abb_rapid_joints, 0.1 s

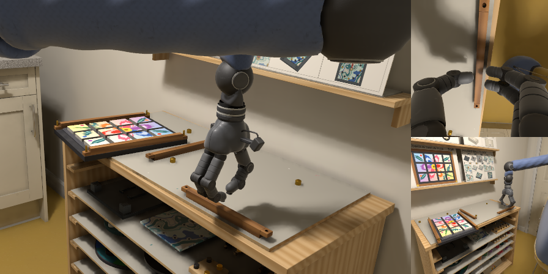R joints 113 77 -120 128 -81 -1 -27, 520 -481 58, -1 0 -100, -98 22 1, 21, tips 0 -23 158, 15 21 160, -15 21 160. Torso joints 640. Base. Camera -245 -902 493, 80 50 -33, 55 -83 7
MoveAbsJ [113.0,77.0,-120.3,128.4,-81.0,-0.8,-27.2], vmax, fine, tool0;
g_MoveTo 21.5;
Set_thumb [0.0,-22.8,158.5];
Set_index [15.2,21.2,159.9];
Set_middle [-15.2,21.2,159.8];
Set_torso [639.6];
Set_base [0.0,0.0,0.0];

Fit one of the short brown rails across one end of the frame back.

MoveAbsJ [112.7,77.3,-120.4,128.2,-80.6,-1.0,-27.4], vmax, fine, tool0;
g_MoveTo 22.0;
Set_thumb [0.0,-22.7,158.5];
Set_index [15.2,21.3,159.8];
Set_middle [-15.2,21.4,159.8];
Set_base [0.1,0.0,0.0];
